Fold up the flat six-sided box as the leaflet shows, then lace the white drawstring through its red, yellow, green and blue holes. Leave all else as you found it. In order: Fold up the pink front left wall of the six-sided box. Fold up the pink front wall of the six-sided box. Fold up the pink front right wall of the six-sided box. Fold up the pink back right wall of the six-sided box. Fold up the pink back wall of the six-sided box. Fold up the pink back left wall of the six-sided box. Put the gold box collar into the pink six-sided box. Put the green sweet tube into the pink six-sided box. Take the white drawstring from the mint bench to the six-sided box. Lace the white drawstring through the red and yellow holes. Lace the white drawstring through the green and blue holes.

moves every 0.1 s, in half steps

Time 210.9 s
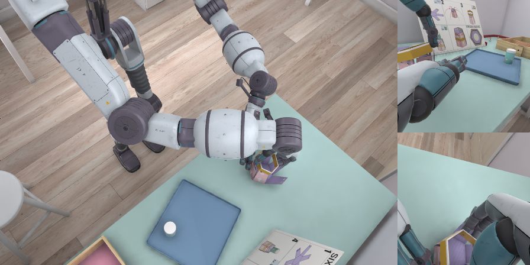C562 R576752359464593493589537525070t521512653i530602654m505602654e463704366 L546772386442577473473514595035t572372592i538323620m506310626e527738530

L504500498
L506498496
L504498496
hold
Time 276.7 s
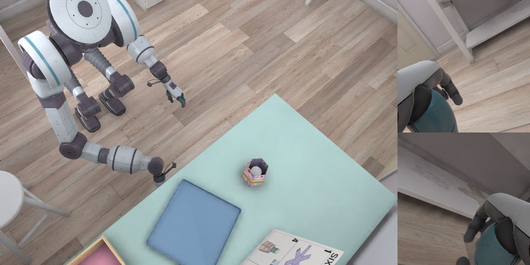C562 R485945372509596472530471409014t524533634i526580635m509554593e358885431 L491929531517598488418521553041t522485650i522403646m509446593e388848633

Rt500506500i500496500 L474528576506480506500t502489482i502509486
Rt500507500 L479520557506484504500t502493486i502509492
Rt500498499i500498499m500500499 L488512531t501494492i502509497
Rt500500498i501496498m500500496 Lt500492498i501510500
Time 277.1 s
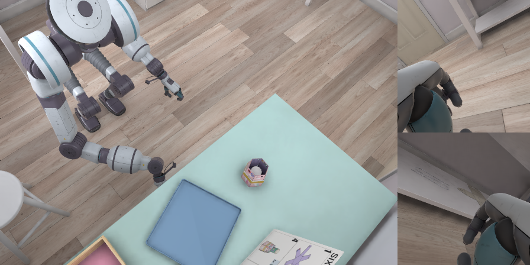C562 R485945372510596472530471409008t524537633i526576635m509554593e358885431 L487932542516598492413518546024t524475633i525414635m509446593e376843631

Rt500499500i500499500m499500500 Lt500490499i501505500
Rt500503501m500500501 Li500505500
Rt500504501 L500500500t500494500i500504500
Rt500502499i500499499 Lt500496500i500501500
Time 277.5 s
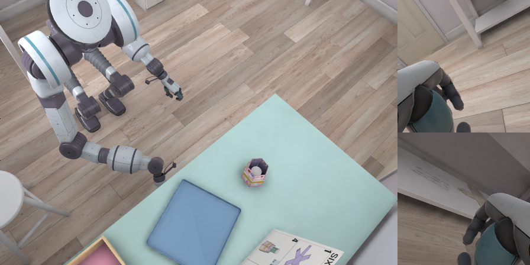C562 R485945372509596472530470409005t524539634i527575635m509554592e358885431 L487932542516598492413518546011t524465633i526421635m509446593e376843631

Rt500502499i500501500 Lt500502499i500502499m500500498
Rt500501500 Lt500503500i500501500m499500500
Lt500499500m500500501
Lm500500501
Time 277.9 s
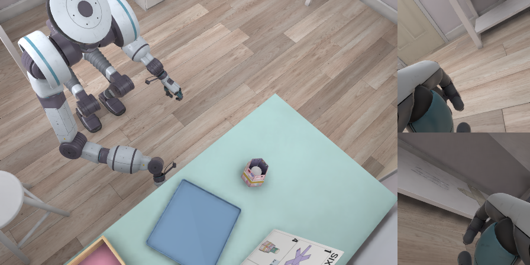C562 R485945372509596472530470409005t524540633i527576635m509554593e358885431 L487932542516598492413518546011t524465633i526422635m508446593e376843631

Lt500496500
Lt500500499i500502500 B501500500
Lt500501500i500501500 B507501500
Lt500501500 B517502500
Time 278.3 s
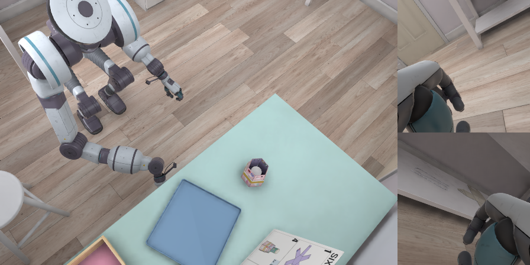C562 R487945371510595472530470409005t524540633i527576635m509554593e359885431 L488932541516598492413518546009t524464633i526423635m509446593e377843630

L502502500500500502500t500498500i500501499m500500498 B529503501
Lt500499500i500499500m500499500 B538505501
Lt500498500m500500501 B546506501
Lm500500501 B554507500
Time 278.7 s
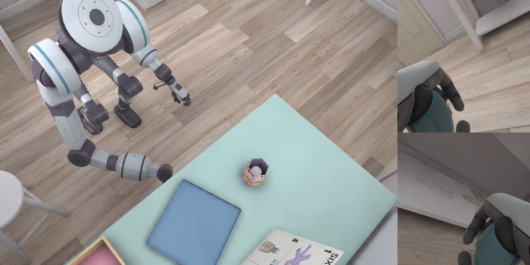C562 R500945360510595472530470409005t524540633i527576635m509554593e370885421 L502932530515598492413517546008t524463633i526422635m509446593e389843621

B560507501
Lt500499500 B564507501
B566508501
B568509501
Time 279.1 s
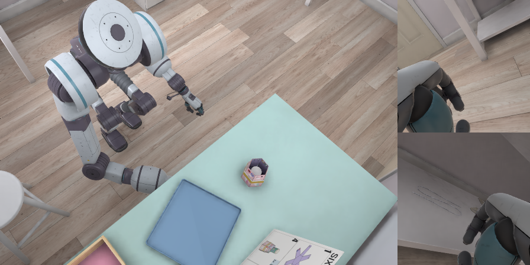C562 R522945342510596472530471409005t524540633i527576635m509554593e391885403 L523932512515599492413517546007t524462633i526422635m509446593e409843603

B568509501
B566508501
B562507501
B557507501
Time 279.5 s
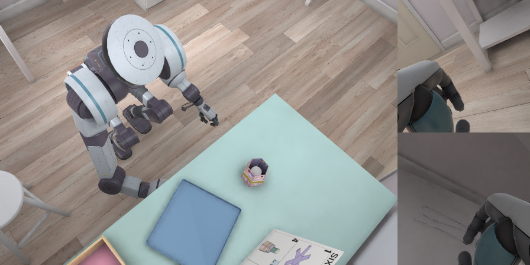C562 R544945324510596472531471409005t524540633i527576635m509554593e414885385 L545933494515599492413517545007t524461633i526422635m509446593e431843585

B550506501
B542505501
B534504501
B524503500
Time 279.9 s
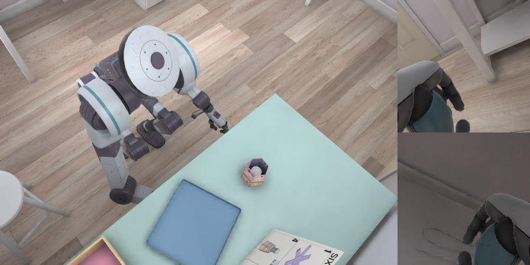C562 R558945313510596472531471410005t524540633i527576635m509554593e429885373 L558933483515599492412517545007t524461633i526422635m509446593e446843573

B514502500
hold
hold
hold
